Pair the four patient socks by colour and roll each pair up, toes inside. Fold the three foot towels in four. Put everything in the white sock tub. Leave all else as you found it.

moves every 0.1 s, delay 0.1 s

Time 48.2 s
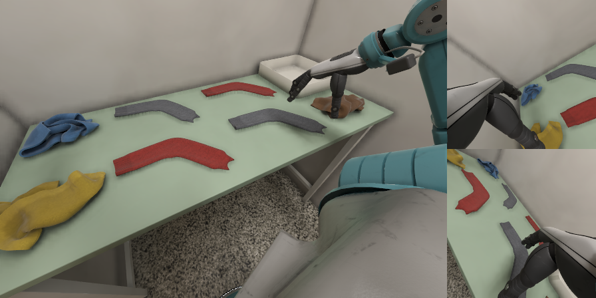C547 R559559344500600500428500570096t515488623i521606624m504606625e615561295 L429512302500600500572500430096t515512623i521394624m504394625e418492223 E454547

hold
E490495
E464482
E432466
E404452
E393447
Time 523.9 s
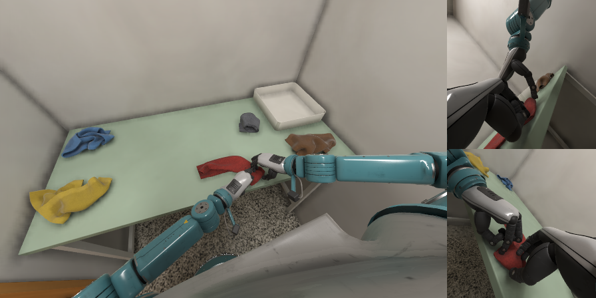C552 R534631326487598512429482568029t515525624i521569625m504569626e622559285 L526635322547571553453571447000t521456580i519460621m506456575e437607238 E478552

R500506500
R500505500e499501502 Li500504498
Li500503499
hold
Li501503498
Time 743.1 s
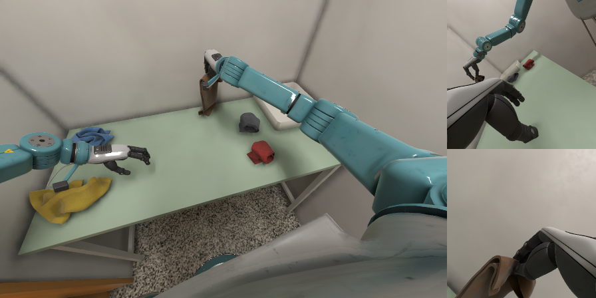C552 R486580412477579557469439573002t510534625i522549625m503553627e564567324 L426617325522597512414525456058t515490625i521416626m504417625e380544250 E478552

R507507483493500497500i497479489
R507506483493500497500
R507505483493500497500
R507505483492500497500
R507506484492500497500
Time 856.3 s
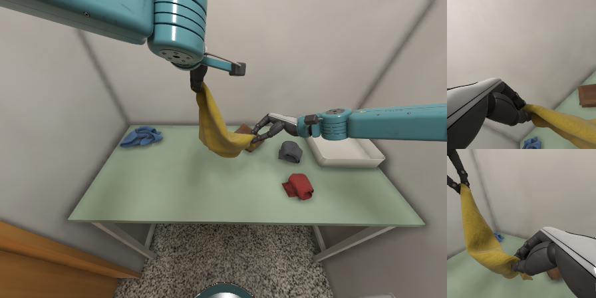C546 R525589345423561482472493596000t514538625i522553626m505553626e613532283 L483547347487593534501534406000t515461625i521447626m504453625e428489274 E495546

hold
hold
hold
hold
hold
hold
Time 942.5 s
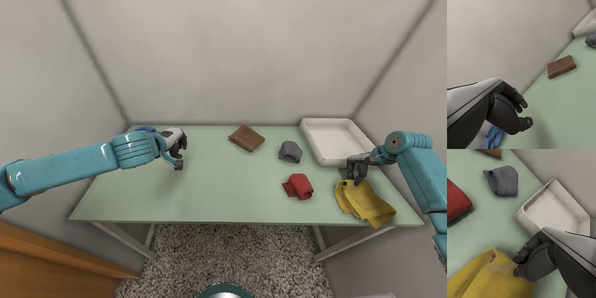C546 R623633332500593463500537593002t507531625i521545624m505551627e613587258 L464602341505596526483526405020t515471624i521436625m504436625e391562274 E495546

hold
hold
hold
Rt511535486i498484491m501486492
Rt509522493i499498498m500497496
Rt508504499i500515502m501510499
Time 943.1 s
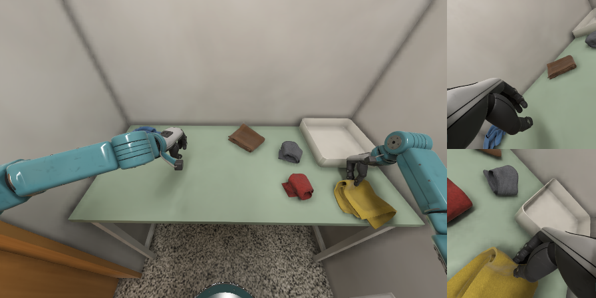C546 R623633332500593463500537593002t507531624i521545624m502551626e613587258 L464602341505596526484526405020t515471624i521436625m504436625e390562274 E495546

Rt509496500i500520502m501514499
Rt508493500i501520500m501514499
Rt505492500i501514499
Rt501497500i500504500m501503500
Ri500499500
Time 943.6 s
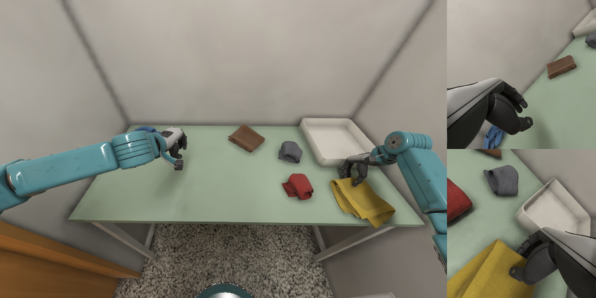C546 R623633332500593463500537593028t516526624i521570625m504569625e613587258 L464602341505596526484526405020t515471624i521436625m504436625e390562274 E495546

Rt499501500
Ri500498500m500499500
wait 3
R500497502
R500493505
R500488508501500500500
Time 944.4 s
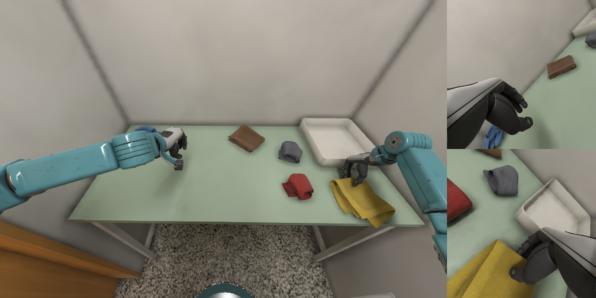C546 R623633333500593463500537593026t516526624i521567625m504567625e613587259 L464602341505596526484526405020t515471624i521436625m504436625e391562274 E495546

R500484510502500500500
R500481508503500500500
R500479504504500500500
R500477501506500500500
R500476499508500500500
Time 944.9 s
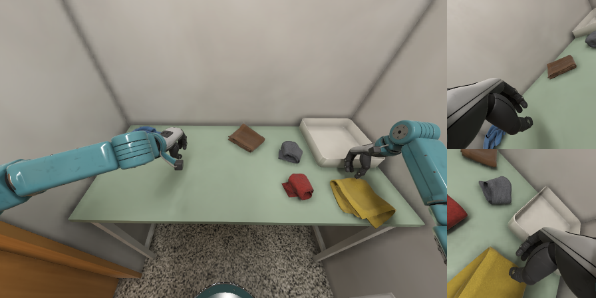C546 R623625337500594467500533594026t516526624i521567625m504567625e613584261 L464602341505596526484526405020t515471624i521436625m504436625e391562274 E495546

R500476497511500500500
R500476495513500500500
R500477493514500500500
R500479493514500500500
R500484494512500500500
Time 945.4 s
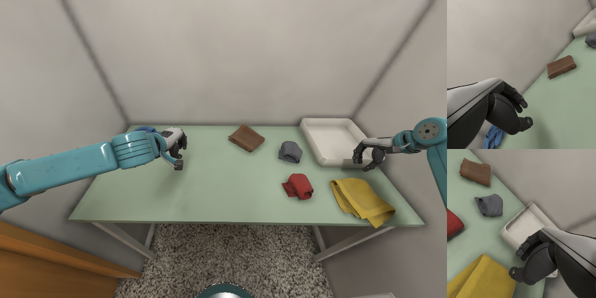C546 R623612335500599487500513599026t516526624i521567625m504567625e617586251 L464602341505596526483526405020t515471624i521436625m504436625e390562274 E495546

R500489495509500500500
R500495497
R500498499
R500500500
hold
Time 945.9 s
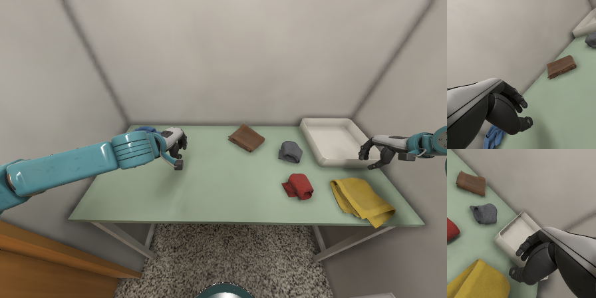C546 R623607334500600500500500600026t516526624i521567625m504567625e617588245 L464602341505596526484526405020t515471624i521436625m504436625e390562274 E495546

hold
R501503497500501500500t499496500i500504500m500504500
R502506492500502500500
R503511487500503500500
R503515484500504500500
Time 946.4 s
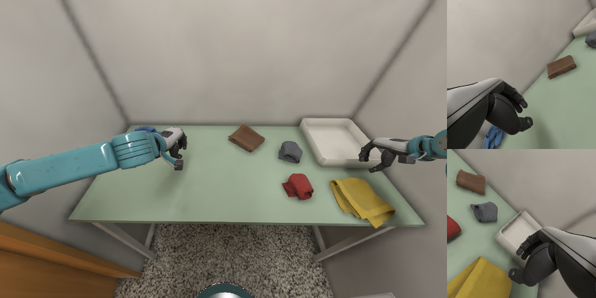C546 R624609332500600500502500600032t515523624i521570625m504571625e616589244 L464602341505596526483526405020t515471624i521436625m504436625e391562274 E495546

R504519483500504501500
R504520482500505500500
R504522482500505500500
R503523484500505500500
R503524486500505500500
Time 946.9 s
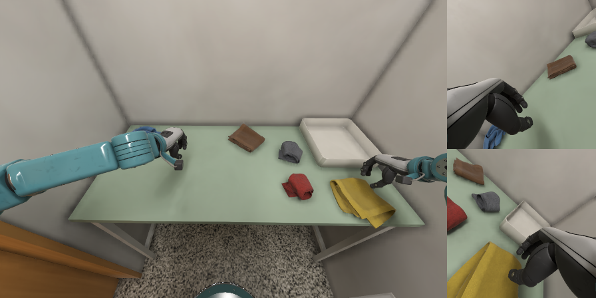C546 R626619323500600500510500599033t515523624i521571625m504571625e612595233 L464602341505596526483526405020t515471624i521436625m504436625e390562274 E495546

R502525487500506500500
R502524489499505500500
R501522491500504500500
R501517494500503500500
R501512496500502500500
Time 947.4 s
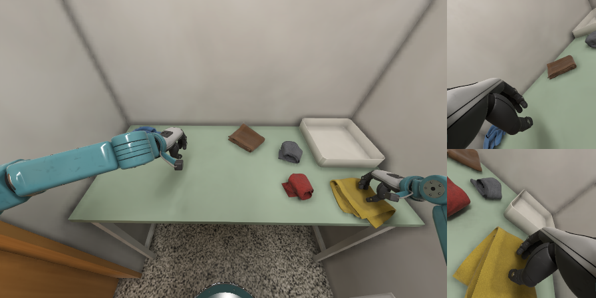C546 R627631317499600500519500598033t515523624i521571625m504571625e607600226 L464602341505596526484526405020t515471624i521436625m504436625e390562274 E495546

R500506498
R500503499500501500500
hold
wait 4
R500501500
hold
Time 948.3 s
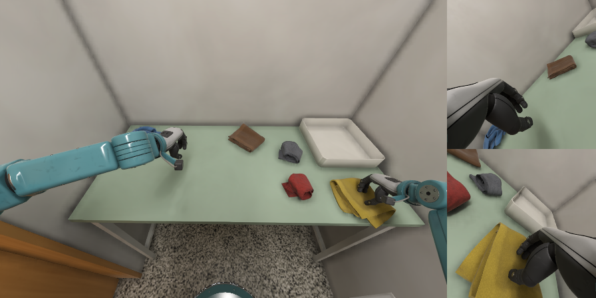C546 R627634316499600500521500598033t515523624i521571625m504571625e605601225 L464602341505596526483526405020t515471624i521436625m504436625e391562274 E495546

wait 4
R500501499
R500501498
R500501495
R500501492
R500501490
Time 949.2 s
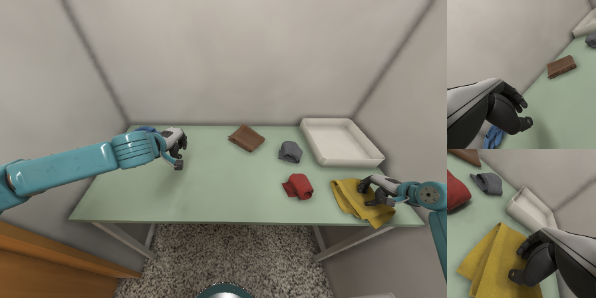C546 R627634315500600500521500598034t515523624i521571625m504571625e605601224 L464602341505596526483526405020t515471624i521436625m504436625e391562274 E495546

R500501489
R500501491
R500501493
R500501496
R500501498
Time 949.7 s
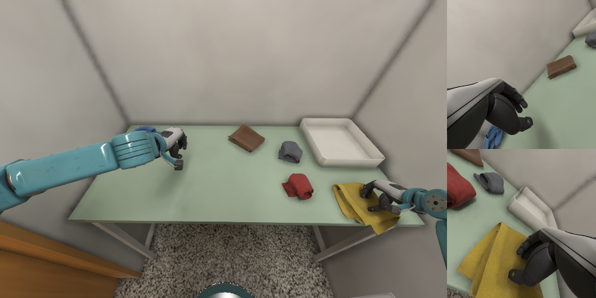C546 R627634310499600500521500598034t515523624i521571625m504571625e604601219 L464602341505596526484526405020t515471624i521436625m504436625e391562274 E495546

hold
hold
R500496498502500499500t501496501i500504500m500503500
R500491495504501499500t501495501m500504500
R499486492507502498500
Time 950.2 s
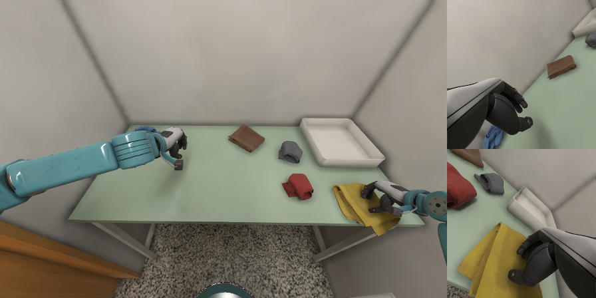C546 R627633309500600502521498598037t515521625i521573625m504573625e603601218 L464602341505596526484526405020t515471624i521436625m504436625e390562273 E495546

R498484490510503497500t500499500i500501500m500501500
R497487486512503497500i500499500
R497493482513503497500i500499500m500499500
R497497479513503496500
R496499478513503496500
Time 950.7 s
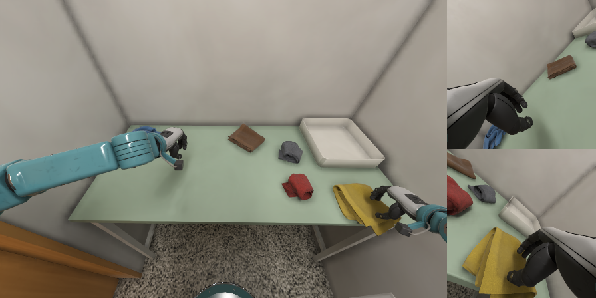C546 R626627303506597521525478594040t516519625i521574625m504575625e595603206 L464602341505596526483526405020t515471624i521436625m504436625e390562274 E495546

R495499477513502496500e472494463
R495499476513502496500e479485460
R495500476513502496500e484479460
R494501478514502496500e488477463
R495501482514502496500e492477469
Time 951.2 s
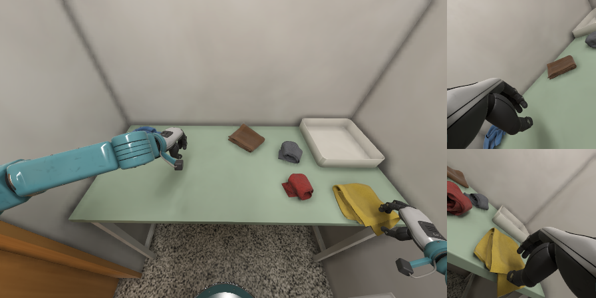C546 R624627292515589543526454585040t516519625i521574625m504574625e582599187 L464602341505596526484526405020t515471624i521436625m504436625e390562274 E495546

R495503484514502496500e497477475
R496507486514503496500e506476480
R497512487513503496500e517475485
R497516489513502495500e523480493
R498520489513502495500
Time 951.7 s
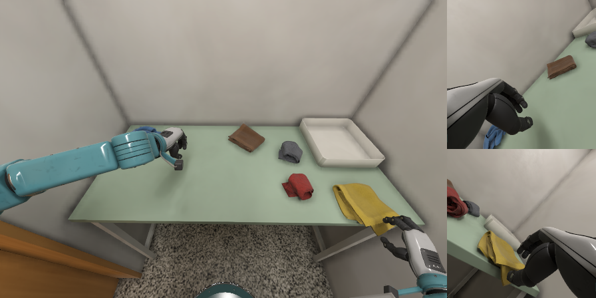C546 R622630284523574563525433570040t516519625i521574625m504574625e582586174 L464602341505596526483526405020t515471624i521436625m504436625e391562274 E495546

R497521491513501495500
R497521493511501496500
R498517496508501497500
R499511498506501498500
R499505499
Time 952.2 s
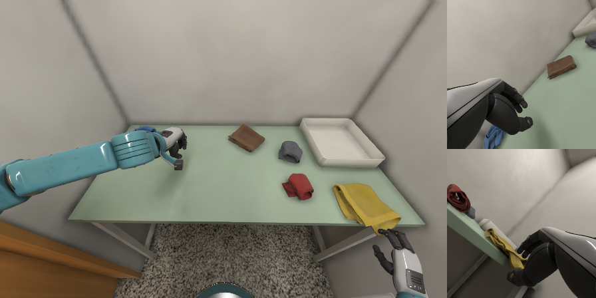C546 R621639281530559575522419555040t516519625i521574625m504574625e589585177 L464601341505596526484526405020t515471624i521436625m504436625e390562274 E495546

R499502500
hold
hold
R502501502502500499500t499502499
R503502504503500498500t500510498i500495499m500497499
R504504506505500498500t500503500i500498500m500498500
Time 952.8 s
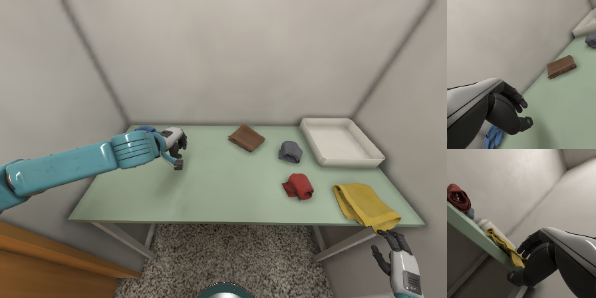C546 R621640281531557576521418553040t515519625i521574625m504574625e589587179 L464601341505596526484526405020t515471624i521436625m504436625e390562274 E495546

R505505508506500498500t500505500i500496500m500498500
R506503511505500498500t501515496i500489498m500494499
R506501512504500498500t500502500i500499500m500499500
R506501512503500499500t500494501m500500501
R505501511502501499500
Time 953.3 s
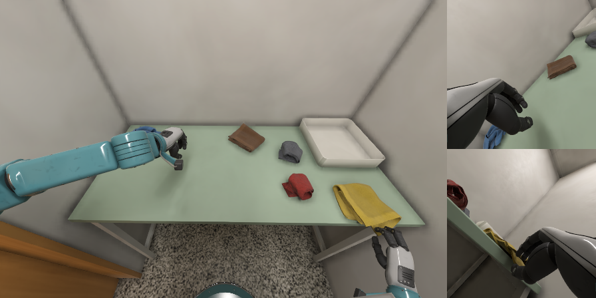C546 R624641286533549581518413545019t516533622i521565624m504569624e591592185 L464602341505596526483526405020t515471624i521436625m504436625e390562274 E495546

R504500508
R503500505500500500500
hold
hold
hold
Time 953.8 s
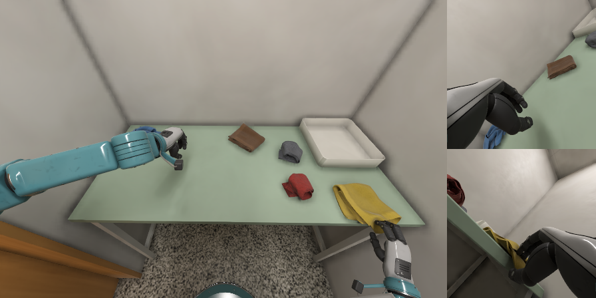C546 R626641290533547582517412544032t515523624i521570625m504571626e592594188 L464602341505596526483526405020t515471624i521436625m504436625e390562274 E495546

Rt500503500i500498500m500497499
Rt500505500i500496500m500494499
R500500501m500495500
Rt500504500i500496500m500496500
Rt500504500i500496500m500496500
Ri500496500m500495500
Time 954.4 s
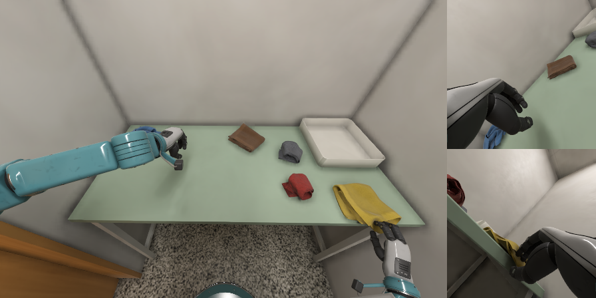C546 R626641290533547582517412544021t516529624i521565625m504564625e592595188 L464602341505596526484526405020t515471624i521436625m504436625e390562274 E495546

Rt499504500i500496500
Rt499504500i500496500m500495500
Rt500504500i500496500m500495500
Rt500504500i500495500m500495500
Rt500504500i500495500m500495500
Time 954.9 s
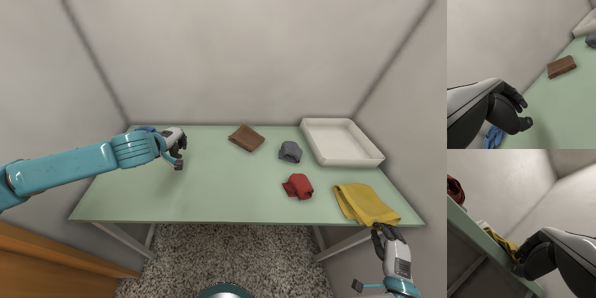C546 R626641290533547582517412544009t515534624i521559625m504557625e592595188 L464602341505596526484526405020t515471624i521436625m504436625e390562274 E495546

Rt500504500i500495500m500495500
Rt500505500i500494500m500494500
Rt500505500i500493500m500494500
Rt500506500i500492499m500493499
Rt500505498i500495498m500497498
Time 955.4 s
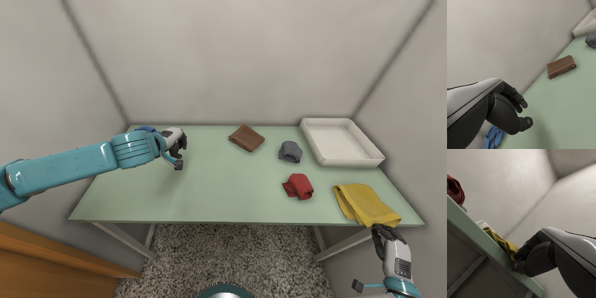C546 R626641290533547582517412544001t515536626i522554627m504551627e592594188 L464602341505596526484526405020t515471624i521436625m504436625e390562274 E495546

Rt501519494i498488495m501493496
Rt503530487i497480491m501490494
Rt504537482i497475488m501487493
hold
Rm500494497
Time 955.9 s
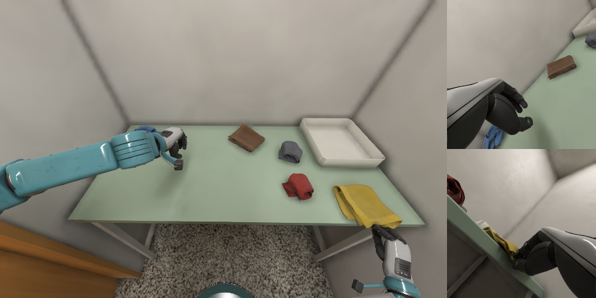C546 R626641290533547582517412544000t515541625i522552626m505542622e592595188 L464602341505596526484526405020t515471624i521436625m504436625e390562274 E495546

Rt504533483
hold
hold
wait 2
R500496502499500500500 Lt500506500i500494500m500494500
R500490504498500501500
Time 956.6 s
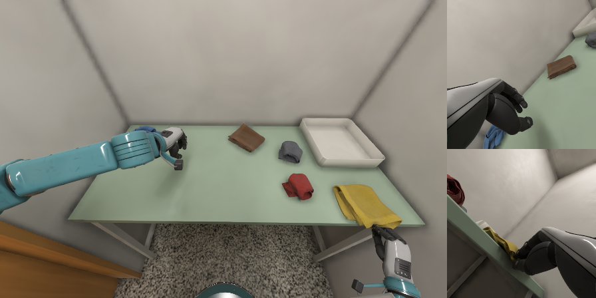C546 R626641290533547582517412544000t516541625i522552626m506542623e592594188 L464602341505596526484526405020t515471624i521436625m504436625e390562274 E495546

R501482506497500502500
R501476509496500502500 L500500500499500500500
R501471511495500502500 L500500500499501499500
R501468512494500502500
R500467513494500502500 L500500501500500499500
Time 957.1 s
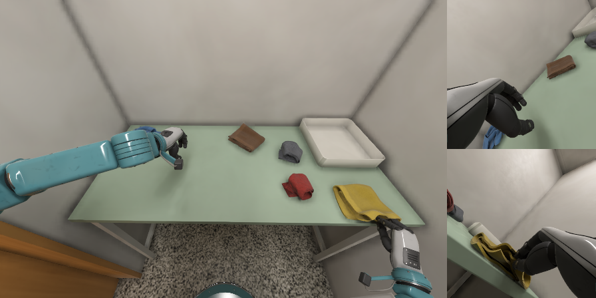C546 R626632293532553579520415549000t516541625i522552626m506542623e591591184 L464601341505597525483526405032t515476624i521430625m504430625e390562274 E495546

R500468514494500502500 L500500501499500499500
R500468516495499503500
R499468516495498503500 L500499501499501498500
R499469516494498502500
R499470517494498502500
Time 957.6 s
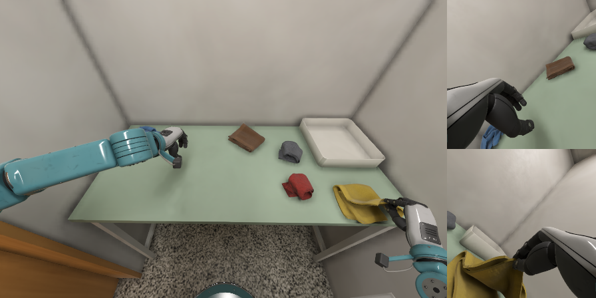C546 R626615301528562573523422558000t516541625i522552626m506542623e580598186 L464601341507597524483525405032t515476624i521430625m504430625e390562273 E495546

R499470517494498502500 L501500501500500499500
R499470516494498502500 L501499501499500498500
R499470515495498502500 L501499500499500498500
R499470515495498502500 L500499500499500498500
R499469514496498501500 L501500500499501498500
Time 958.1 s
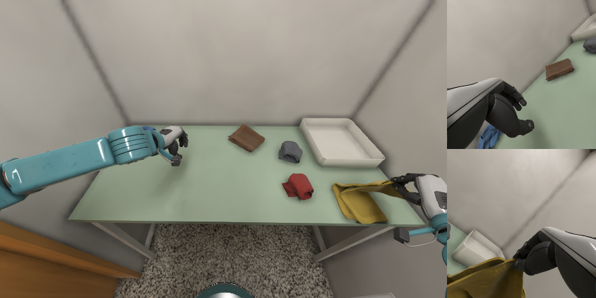C546 R625599309523571567523429567000t516541625i522552626m506542623e576609203 L464601342510597523483524404032t515476624i521430625m504430625e390562273 E495546

R498468513496498501500 L501500501499501498500
R497467512496498501500 L501500501499501498500
R497466512497498501500 L500499501499501497500
R496465511497497500500 L500499501499501496500
R494463510497497500500 L501499501498501495500
